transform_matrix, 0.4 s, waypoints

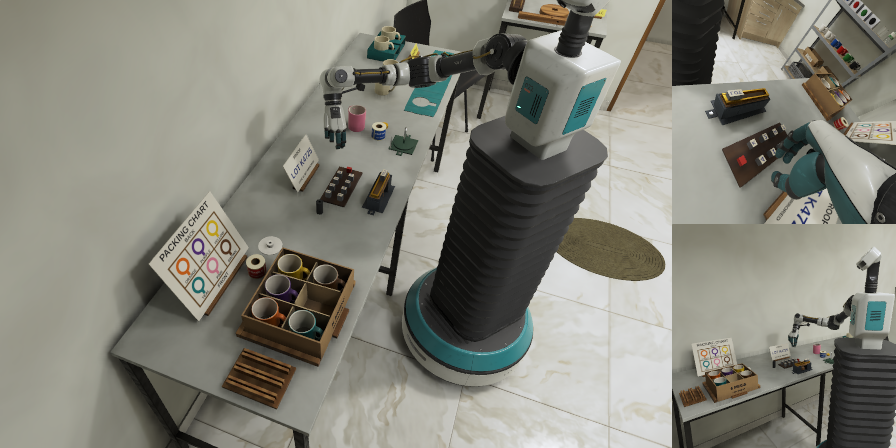R 402 -486 146, -1 -3 -100, 36 93 -3, 18, tips 15 30 125, 23 63 125, 6 63 125, -10 40 66, -21 39 60. Base. Camera 1111 743 1227, -34 -59 -73, -87 49 1
matrix: -0.934 0.356 -0.009 0.402 0.356 0.934 -0.030 -0.486 -0.002 -0.031 -1.000 0.146; gripper: 0.018; thumb: 0.015 0.030 0.125; index: 0.023 0.063 0.125; middle: 0.006 0.063 0.125; ring: -0.010 0.040 0.066; little: -0.021 0.039 0.060
base: 0.000 0.000 0.000

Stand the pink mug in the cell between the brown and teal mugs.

matrix: -0.931 0.364 -0.008 0.401 0.364 0.931 -0.031 -0.485 -0.004 -0.031 -0.999 0.147; thumb: 0.016 0.029 0.125; middle: 0.006 0.062 0.125
base: -0.054 -0.060 -0.002
